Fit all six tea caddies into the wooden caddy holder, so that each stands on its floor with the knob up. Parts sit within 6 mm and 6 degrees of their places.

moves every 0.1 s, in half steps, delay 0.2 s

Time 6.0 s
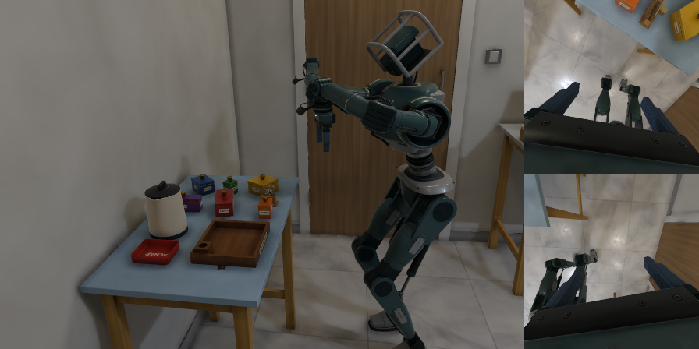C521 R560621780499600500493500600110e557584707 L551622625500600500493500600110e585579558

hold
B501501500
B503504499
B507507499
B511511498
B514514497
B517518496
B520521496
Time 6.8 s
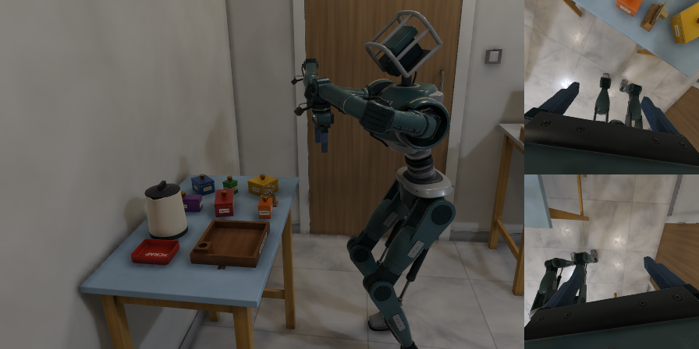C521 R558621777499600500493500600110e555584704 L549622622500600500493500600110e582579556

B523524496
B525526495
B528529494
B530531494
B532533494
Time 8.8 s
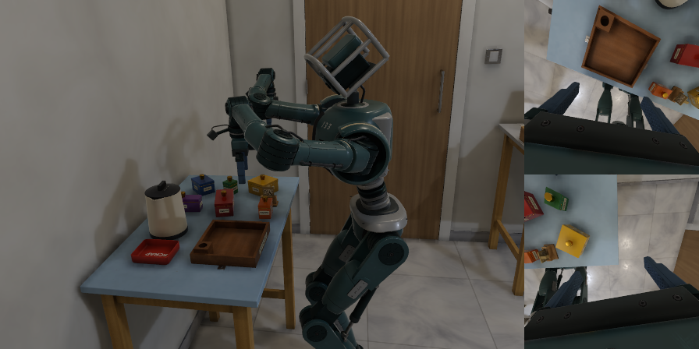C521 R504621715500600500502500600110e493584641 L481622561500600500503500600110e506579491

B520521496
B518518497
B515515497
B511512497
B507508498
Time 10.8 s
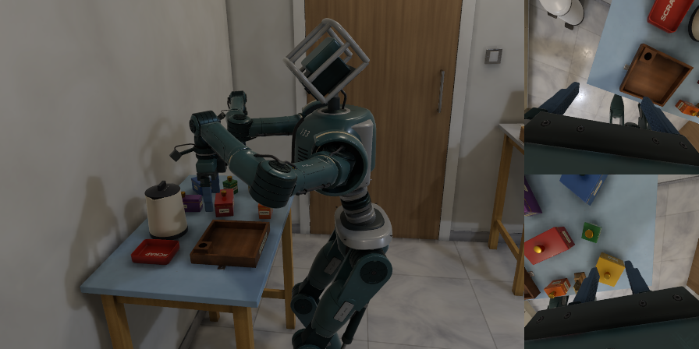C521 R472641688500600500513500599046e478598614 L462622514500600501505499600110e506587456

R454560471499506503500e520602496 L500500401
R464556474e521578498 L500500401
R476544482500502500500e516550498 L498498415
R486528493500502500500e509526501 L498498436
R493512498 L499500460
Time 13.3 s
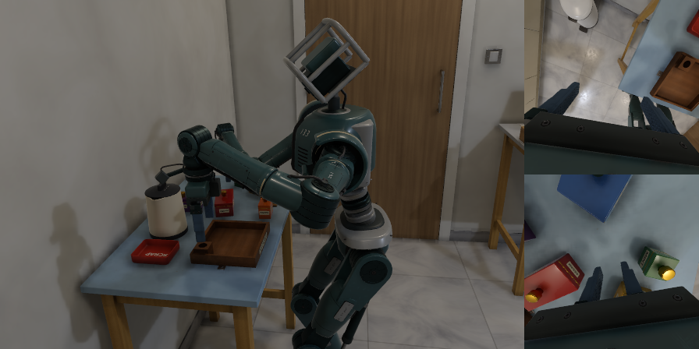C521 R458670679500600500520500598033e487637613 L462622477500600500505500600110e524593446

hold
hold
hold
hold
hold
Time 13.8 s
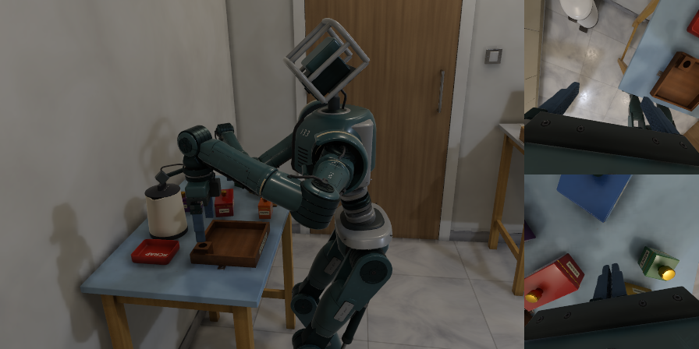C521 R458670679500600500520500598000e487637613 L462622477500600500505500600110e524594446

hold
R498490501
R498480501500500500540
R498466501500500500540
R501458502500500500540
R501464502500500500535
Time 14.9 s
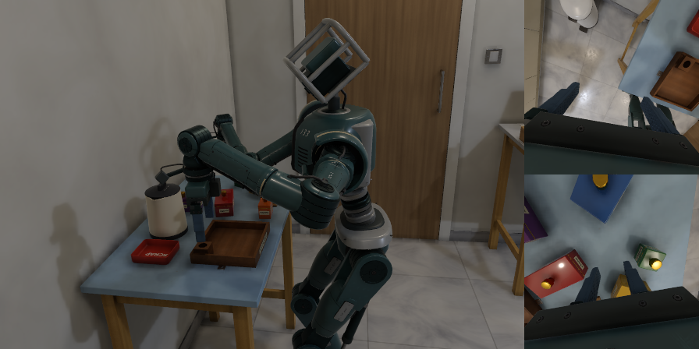C521 R457660679500600500520500598046e485633614 L462622477500600500505500600110e524594446

hold
hold
R506500509
R509500518
R518502536
R526502550e486486529
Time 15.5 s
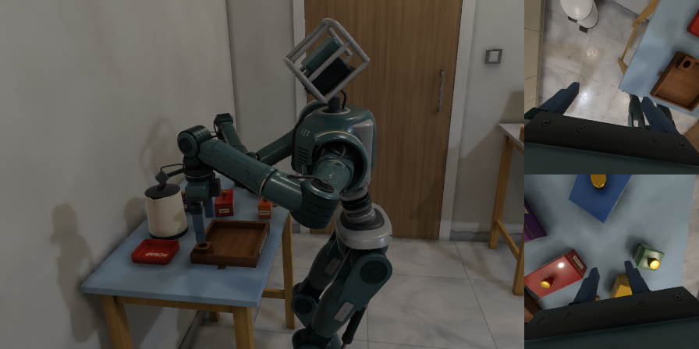C521 R458659680500600500520500598046e484633615 L462622477500600500505500600110e524594446

R531500563e479470534
R533500567501500502500e479464539
R529500557e482464535
R523500541e486468525
R511500522e492476512
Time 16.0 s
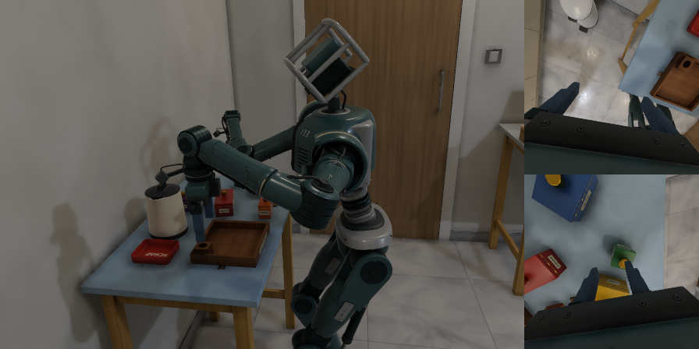C521 R466660695499600500520500598046e480628624 L462622477500600500505500600110e524594446

Re496484500
R500500500
hold
hold
R500500500
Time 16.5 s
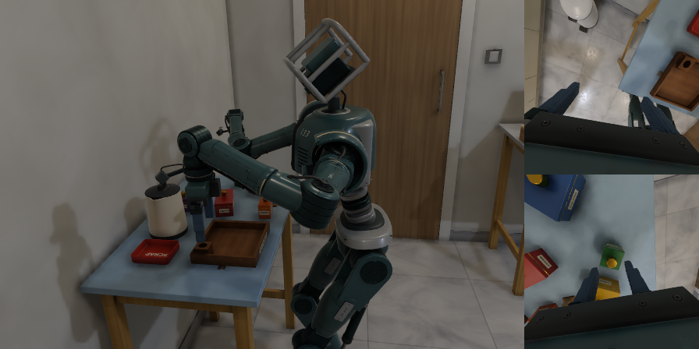C521 R468660699499600500520500598046e478622627 L462622477500600500505500600110e524594446

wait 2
R500512500
R503526501500500500494
R503536501
R500540500500500500487
R500534500
R500522500
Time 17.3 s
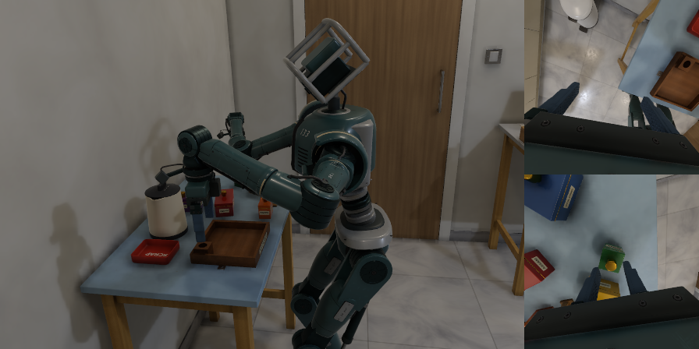C521 R468664700499600500520500598040e479624626 L462622477500600500505500600110e524594446

R500510500
hold
R500500500
R500500500500500500467
hold
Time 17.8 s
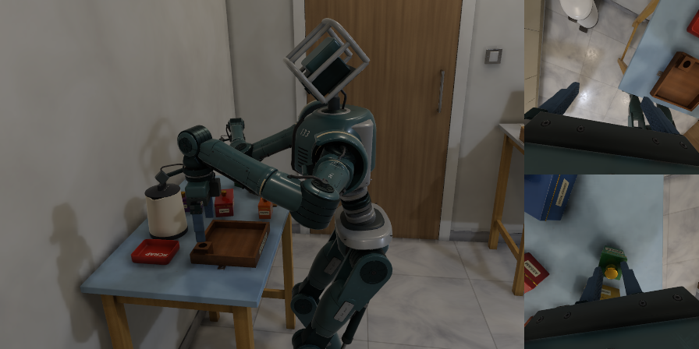C521 R468670699499600500520500598032e480627626 L462622477500600500505500600110e524594446

hold
hold
hold
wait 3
R500488500
R500476500
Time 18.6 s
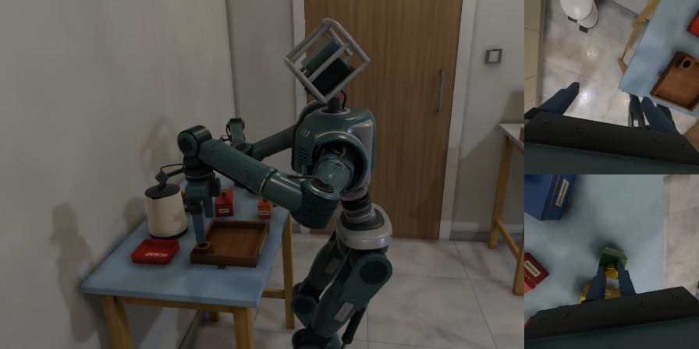C521 R468670699499600500520500598020e480627626 L462622477500600500505500600110e524594446

R500458500
R500442500
R498426501e484442504
R500420500e484426502
R500426500e487424501
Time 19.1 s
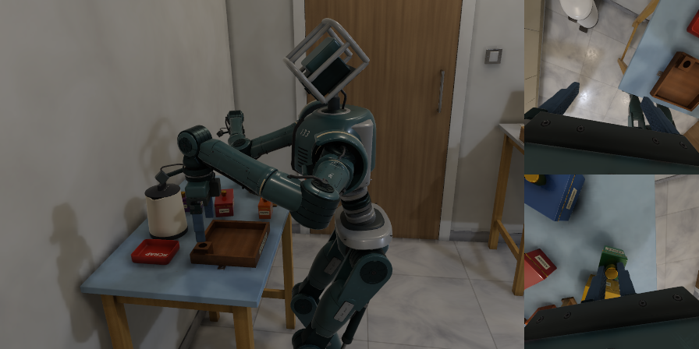C521 R468661699499600500520500598020e478622626 L462622477500600500505500600110e524594446

R500444500
R500468500
R500490500
hold
hold
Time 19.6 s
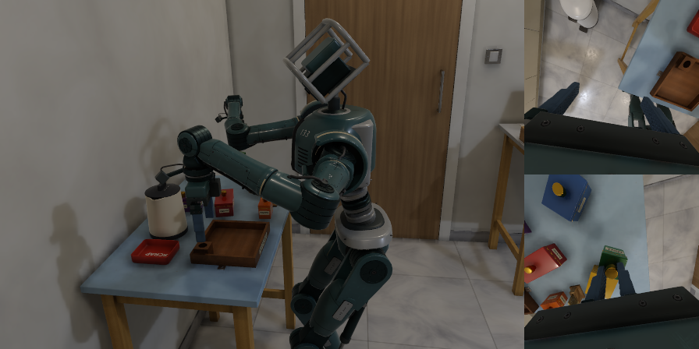C521 R468645700499600500520500598020e476608626 L462622477500600500505500600110e524594446

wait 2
B496502507
B490504518
L503500497 B482507531
B474510543
B468512554
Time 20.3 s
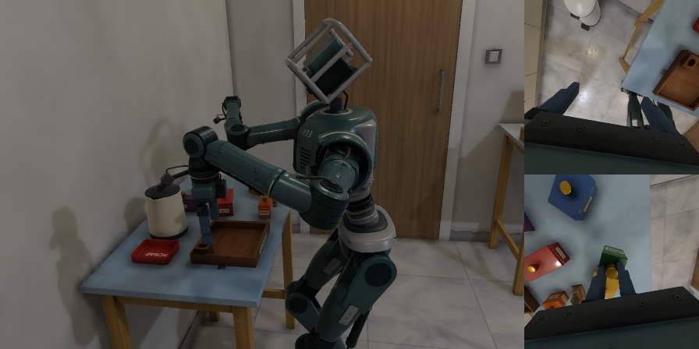C521 R466645695500600500516500599020e476608624 L468622473500600500501500600110e529594445

B463513562
B459514569
B456515573
B456515574
B455515575
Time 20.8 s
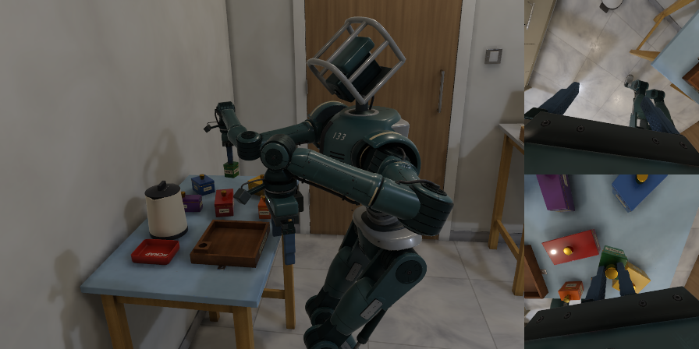C521 R462645663500600500494500600020e486608598 L513622447500600500479500598110e575594434

B457514573
B459514569
B464513562
B469511552
B476509542
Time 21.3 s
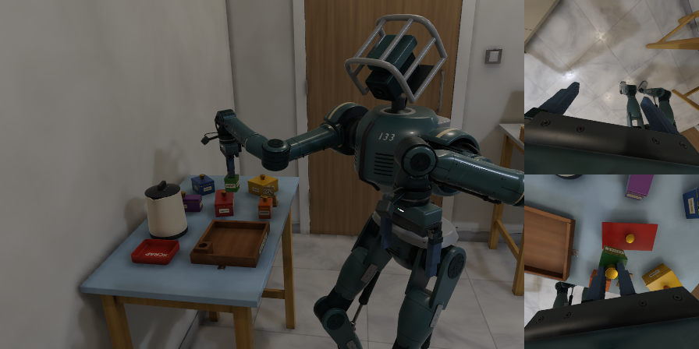C521 R465645626499600500467500594020e507608569 L574622431500600500453500588110e638594436

B483506530
B490504517
hold
hold
hold
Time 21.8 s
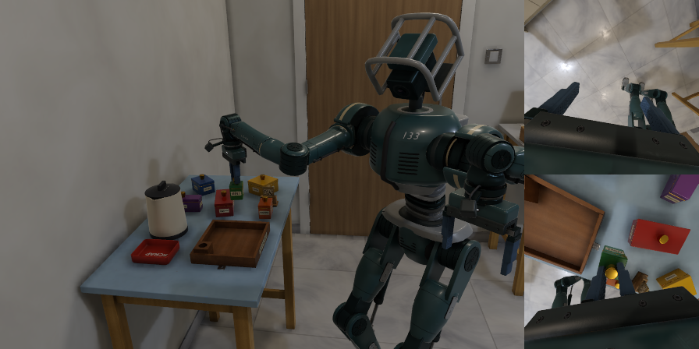C521 R470645610499600500456500590020e521608557 L601622429500600500443500582110e669594443

hold
hold
R498500490
R496502478500502500500
R493502460
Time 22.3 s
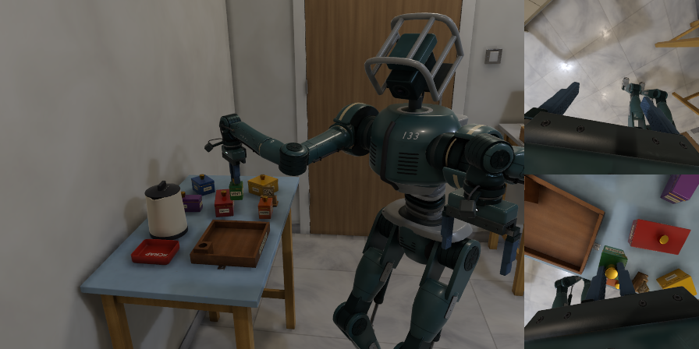C521 R470645610499600500456500590020e521608557 L600622429500600500443500582110e669594443

R488504442500504500500
R484506422500506500500
R482506406500506500500
R480506400500506500500
R479506399500508500500
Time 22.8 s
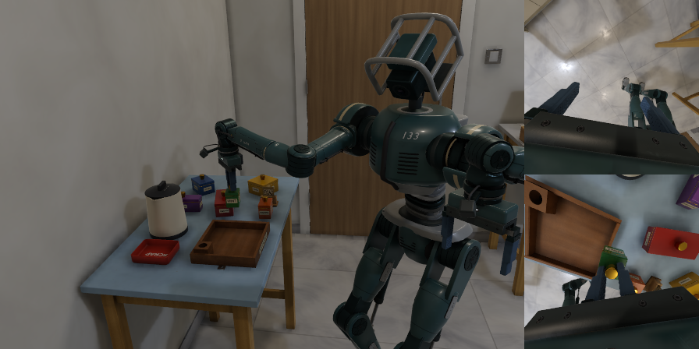C521 R467646594500600500459500591020e526608552 L600622429500600500443500582110e669594443

R479508399498508501500e522510485
R478508397498508501500e513530495
R479508399498508501500e506530500
R480510400498506501500e504516500
R482514410500506500500
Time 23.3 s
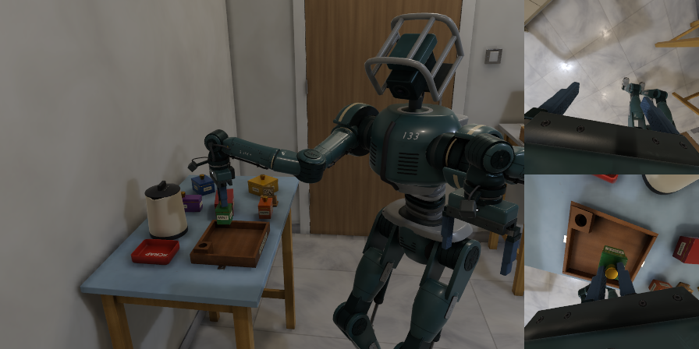C521 R461648566500600500466500594020e532610547 L600622429500600500443500582110e669594443

R484520422500506500500
R489526451
R493526477
R498518494
hold
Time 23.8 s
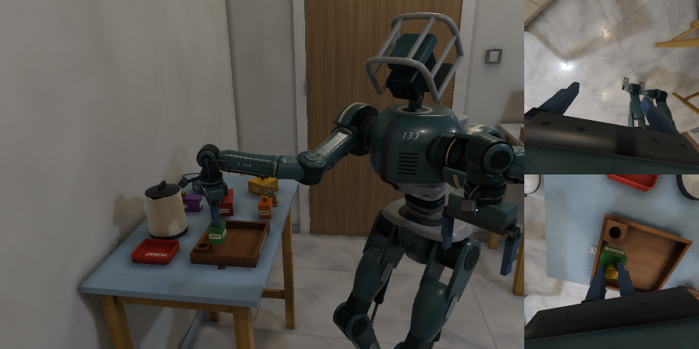C521 R458653547500600500470500595020e532612547 L600622429500600500443500582110e669594443

hold
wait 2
R500500504497500499500
R498502507495500498500
R498508505
R499516503
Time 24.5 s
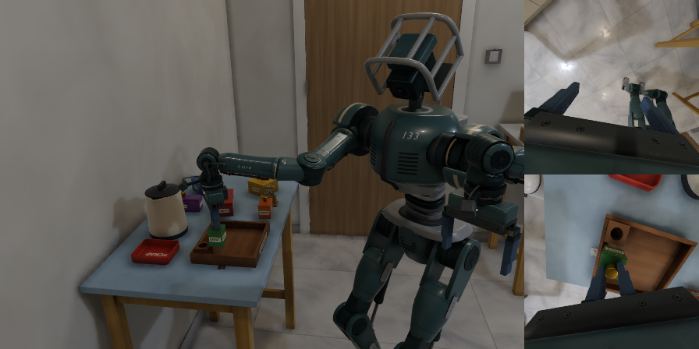C521 R457655547500600499470501595020e532613548 L600622429500600500443500582110e669594443

R500528500
R500536500
R497540499
R495538498
R495526498
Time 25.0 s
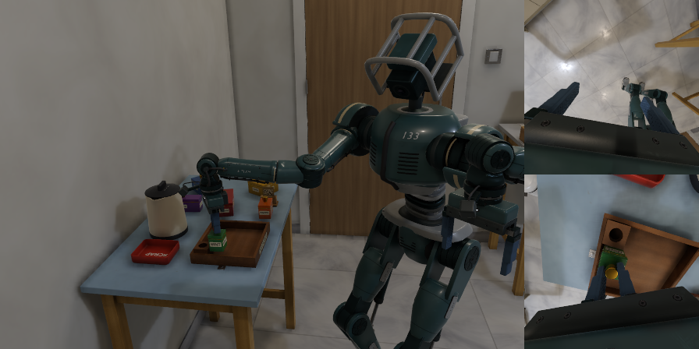C521 R457661547501600497470503595020e532615548 L600622429500600500443500582110e669594443

R499512498
hold
R500500500
hold
hold
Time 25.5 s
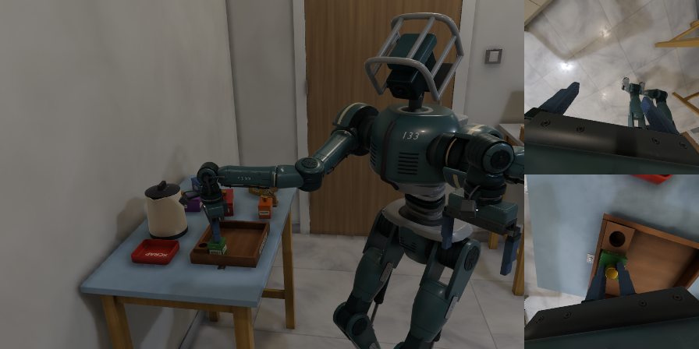C521 R456667547501600497470503595020e531618549 L600622429500600500443500582110e669594443

hold
R500500500500500500517
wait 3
R500498500
R500492500
R500480500
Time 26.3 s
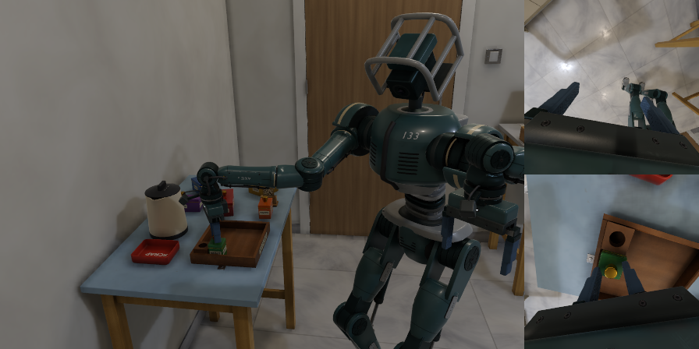C521 R456667547501600497470503595037e531618549 L600622429500600500443500582110e669594443

R500460500
R500442500
R502424506
R505412517
R510420541
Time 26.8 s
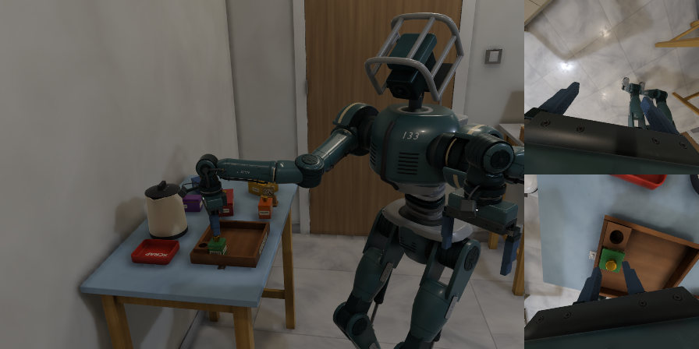C521 R456659547501600497470503595037e531614548 L600622429500600500443500582110e669594443

R516436562502500499500
R522458582
R523474592
R524490598502500499500e491520510
R525500600e489520511
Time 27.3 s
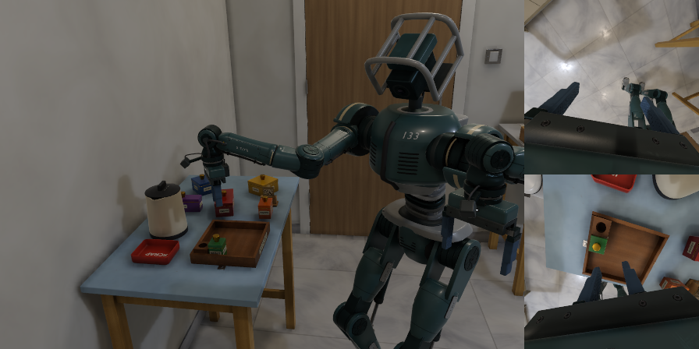C521 R459641557500600498470502595037e531607548 L600622429500600500443500582110e669594443

R523508592504500499500e489516511
R521508580e487508511
R515514561e495496504
R511520539503500501500
R505512517
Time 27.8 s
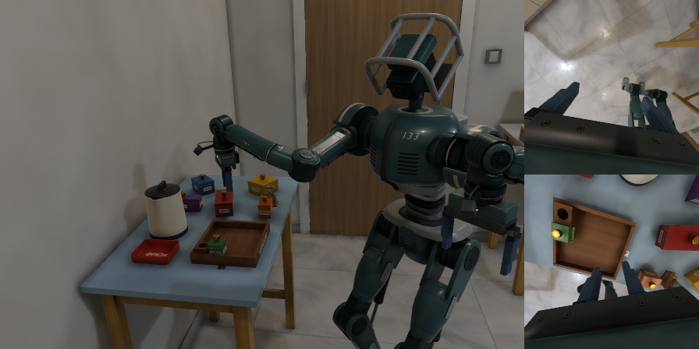C521 R466640585501600499470501595037e528611550 L600622429500600500443500582110e669594443

hold
hold
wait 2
B501499499
B501496496
B502493493
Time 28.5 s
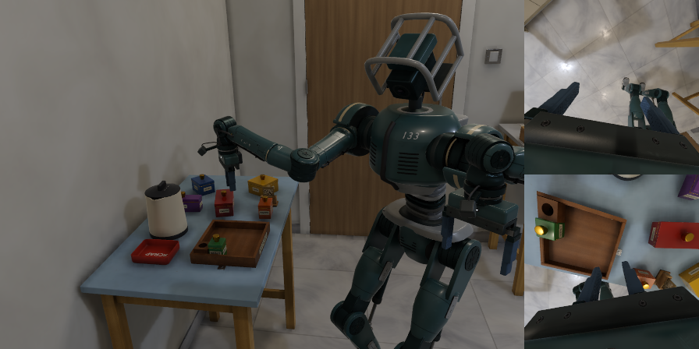C521 R468642590500600500470500595037e527611551 L600622429500600500443500582110e669594443

B503489489
B504485485
B505481482
B506478478
B507475475
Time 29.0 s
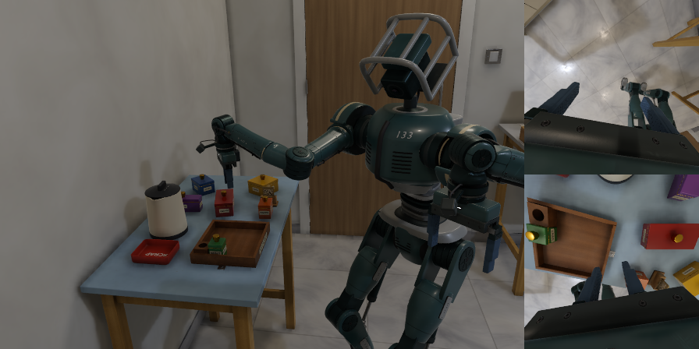C521 R465642598500600501473499596037e523611557 L592622433500600500446500584110e661594445

B508472472
B508470470
B509467468
B509466466
B509464464
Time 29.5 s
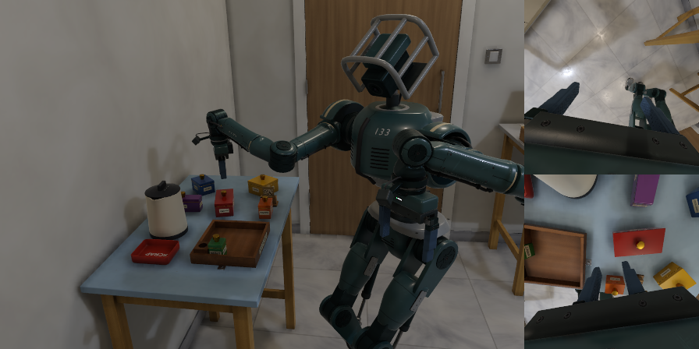C521 R457642623500600500483500599037e511611576 L568622446500600500454500589110e638594451

B510463463
B510461462
B510461461
B510461461
B510461461
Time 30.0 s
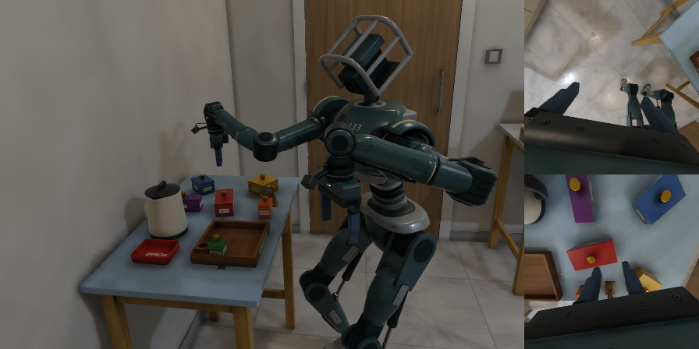C521 R451642659500600500496500600037e498611605 L537622468500600500467500594110e606594463

B510462463
B509463464
B509465465
B509467466
B509469468
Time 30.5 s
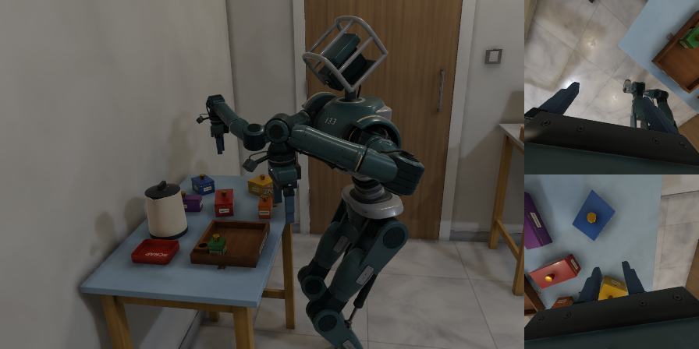C521 R450642697500600500511500599037e489611637 L507622496500600500481500598110e575594481

B508471471
B507474474
B506477478
B505480480
B505483483
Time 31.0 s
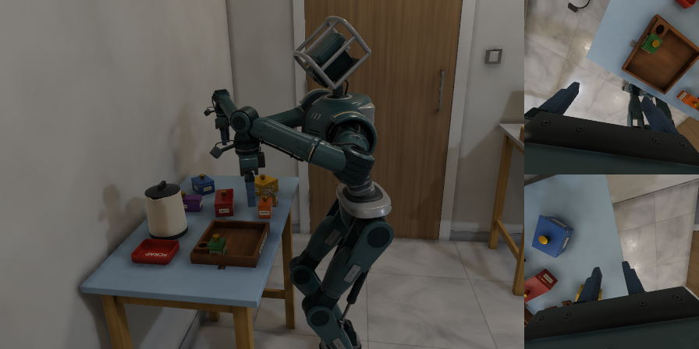C521 R453642725500600500522500598037e485611663 L488622520500600500492500600110e552594499

B504487487
B503491491
B501495495
hold
hold
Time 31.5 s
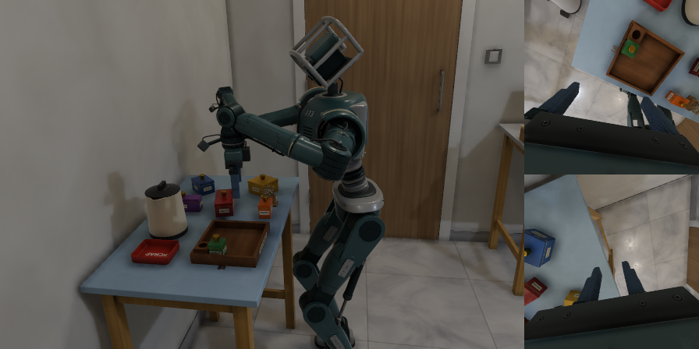C521 R456642743500600500528500596037e484611676 L477622535500600500498500600110e542594508

hold
hold
hold
R510500504 L499502509500500500460
R523500508 L497508519500500500460
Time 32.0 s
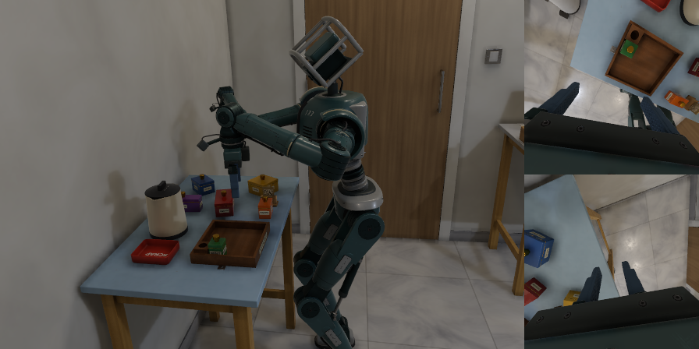C521 R456642743500600500528500596037e484611677 L477622536500600500499500600110e542594509

R542500518 L491514538500500500460
R562498525e498494505 L487518555500500500460
R582498534e496482506 L485524575500498500460
R595498538e494470511 L481530587500498500465
R601500542e492472523 L479534594
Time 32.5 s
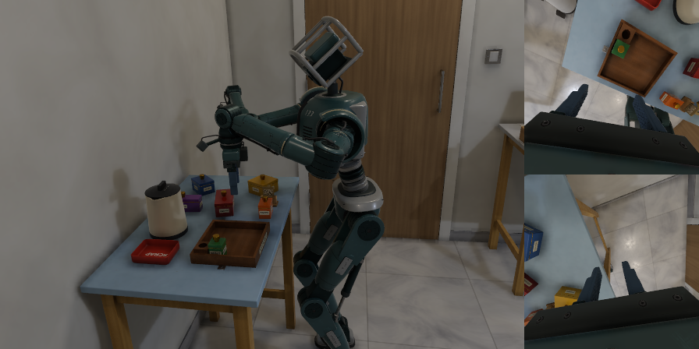C521 R467642748500600500528500596037e484611677 L475625545500600500498500600076e538593510

R602500541e491466532 L480534596
R602498541e488464541 L479532594
R602498541e490476556 L479532594501498502500
R600500540e492486566 L479532594
R601498542e496464571 L480532596502498499500
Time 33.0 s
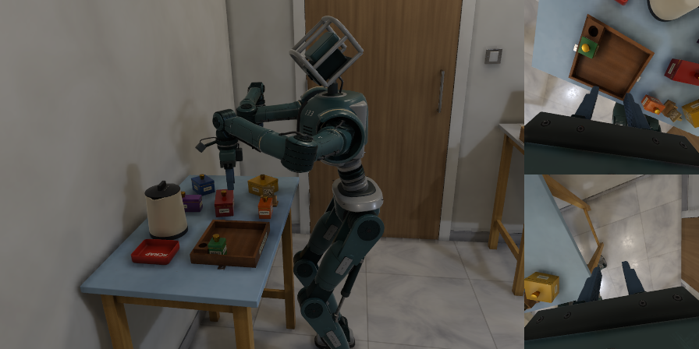C521 R492642758500600500528500596037e482602684 L470633568500600499498501600046e522590517

R601498542e500456577 L480534596
R602498541 L479534594
R601498542 L477530595
R601500542 L478532597501498502500
R601498542 L479532594
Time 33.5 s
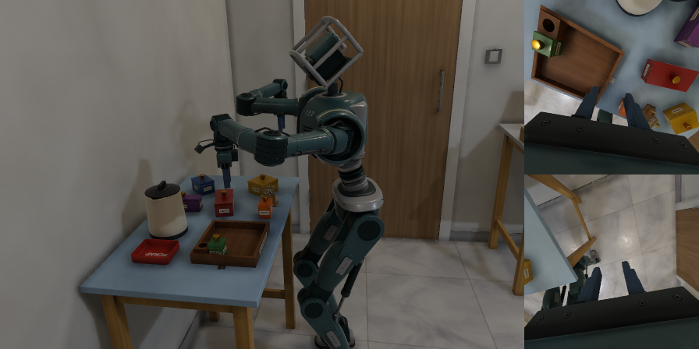C521 R522642770500600500528500596037e481594705 L464643597501600500496500600046e504590531

R601498542 L479532594e451504577
R599498543500498500500 L479534594
R596500542 L480534592500498500500
R587498534 L481536587
R569498528 L483534576
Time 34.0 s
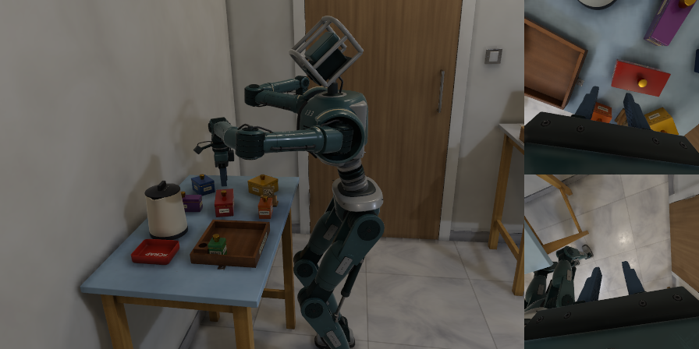C521 R547641780500600500528500596037e489590733 L458651620500600500495500600046e489592552

R549498519 L487530555
R529500512 L492526533
R513500506 L495516515
hold
L500500500
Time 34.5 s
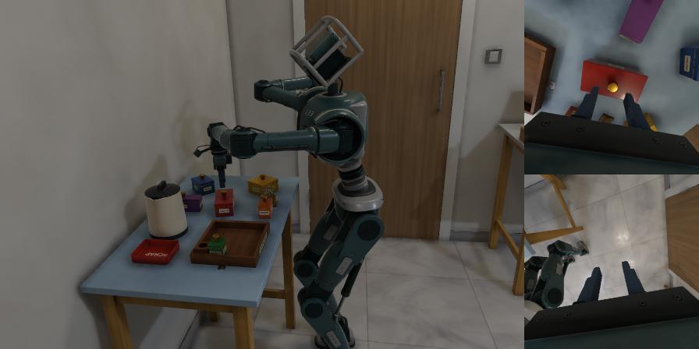C521 R564641787500600500528500596037e500588748 L454660638500600499494501600046e483597570

hold
hold
L500512500
L500526500500498500494
L500536500
L500540500500500500487
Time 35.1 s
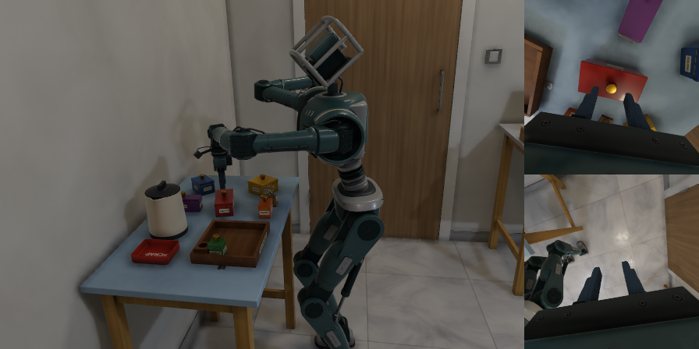C521 R565641788500600500528500596037e500588749 L454663639500600500494500600046e483598570

L500534500
L500522500
L500510500
hold
hold
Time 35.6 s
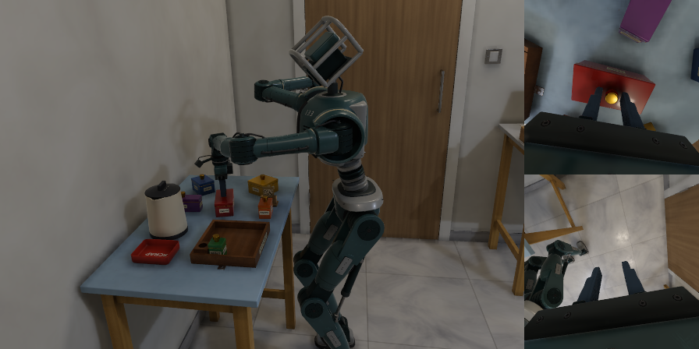C521 R565641787500600500528500596037e500588749 L454671639500600500494500600033e483602571

L500500500500500500467
hold
hold
hold
hold
hold
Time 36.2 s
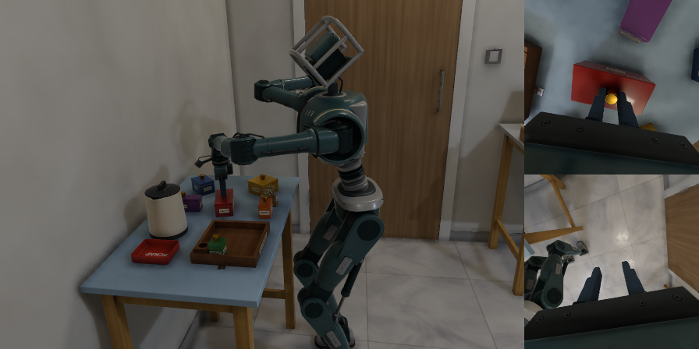C521 R565641787500600500528500596037e500588749 L454671639500600500494500600021e483603571

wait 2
L500490500
L502476499
L502454493501496502500
L502442484501490502500
L505446470502478499500
L510462455499468498500
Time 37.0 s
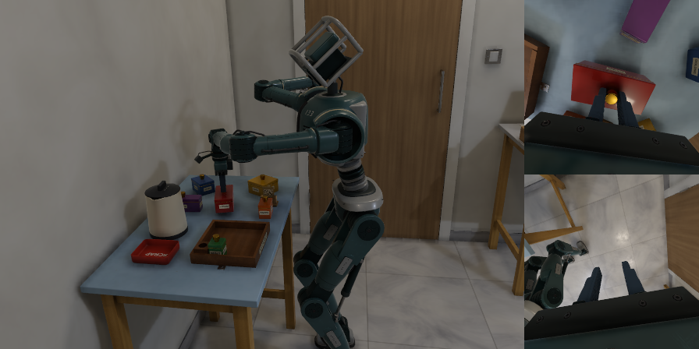C521 R564641788500600500528500596037e500588749 L455664638499600500492500600021e483600570

L511476446500464500500
L510484444500464500500
L510490444500462500500e521486449
L510494444500462500500
L510498444499462498500
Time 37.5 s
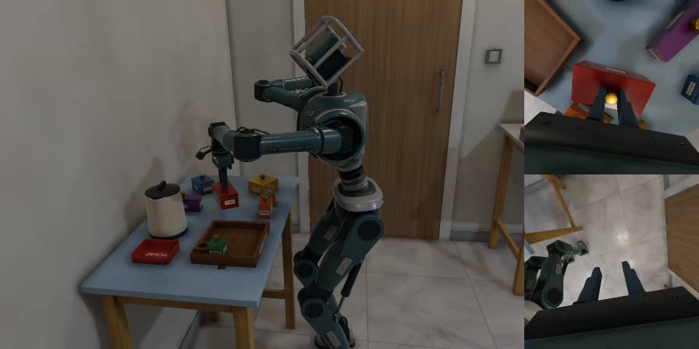C521 R564641787500600500528500596037e500588749 L457656625500600500462500592021e486595557

L510498444499462498500
L508498445500462500500
L508498445500462500500
L510500444500462500500
L511500446500462500500
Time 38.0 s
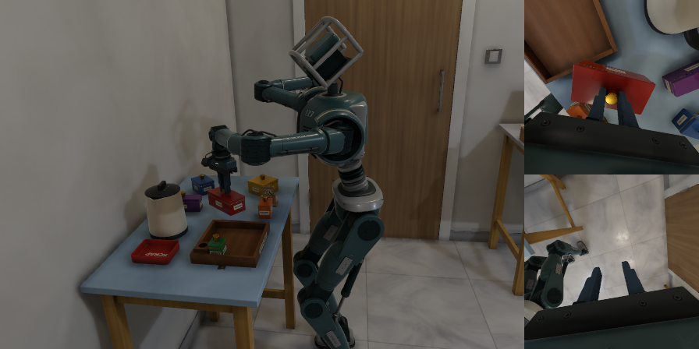C521 R564641787500600500528500596037e500589749 L460656611500600500434500575021e493594544

L510500444500462500500
L510500444499462498500
L510500444499464498500
L509502447500464500500
L507502452500468500500
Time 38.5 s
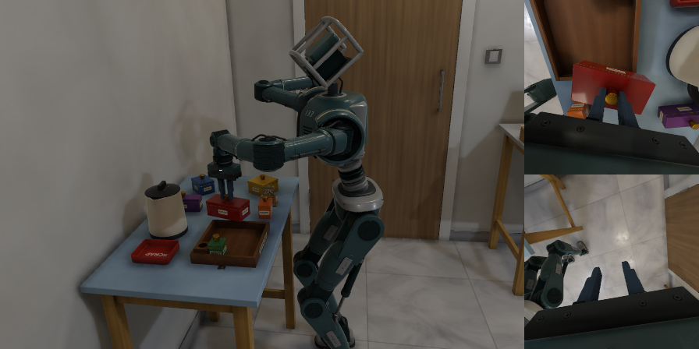C521 R564641787500600500528500596037e500589749 L463656594501600500410500543021e502594532

L508506460500472500500e527498476
L507514474500482500500
R500500500 L504518488500490500500
L500514496
hold
